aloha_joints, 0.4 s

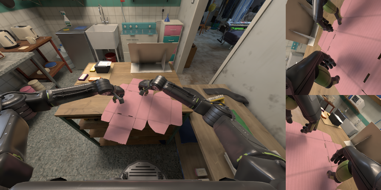R joints 58 21 -65 86 40 -56 22, 585 -3 54, 15 4 -99, 79 60 14, 31, tips 15 24 124, 21 70 125, 4 70 125, -12 71 122, -27 73 109. L joints 76 45 -91 105 49 -63 30, 519 174 51, 5 30 -95, -83 55 13, 31, tips 15 -24 124, 21 -70 125, 4 -70 125, -12 -71 122, -28 -72 109. Torso joints 447. Base. Head 0 48. Camera 103 1 564, 67 0 -75, 0 -100 0
[1.335, 0.785, -1.592, 1.841, 0.853, -1.105, 0.527, 0.32, 0.015, -0.024, 0.124, 0.021, -0.070, 0.125, 0.004, -0.070, 0.125, -0.012, -0.071, 0.122, -0.028, -0.072, 0.109, 1.015, 0.371, -1.143, 1.496, 0.705, -0.982, 0.382, 0.32, 0.015, 0.024, 0.124, 0.021, 0.070, 0.125, 0.004, 0.070, 0.125, -0.012, 0.071, 0.122, -0.027, 0.073, 0.109, 0.447, 0.000, 0.000, 0.000, 0.000, 0.838]

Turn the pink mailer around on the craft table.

[1.354, 0.523, -1.534, 1.417, 0.915, -1.074, 0.454, 0.33, 0.015, -0.024, 0.124, 0.021, -0.069, 0.126, 0.004, -0.070, 0.125, -0.012, -0.071, 0.122, -0.028, -0.072, 0.109, 0.965, 0.475, -1.169, 1.659, 0.850, -0.795, 0.132, 0.32, 0.015, 0.024, 0.124, 0.021, 0.070, 0.125, 0.004, 0.070, 0.125, -0.012, 0.070, 0.122, -0.027, 0.072, 0.109, 0.447, 0.000, 0.000, 0.000, 0.000, 0.838]
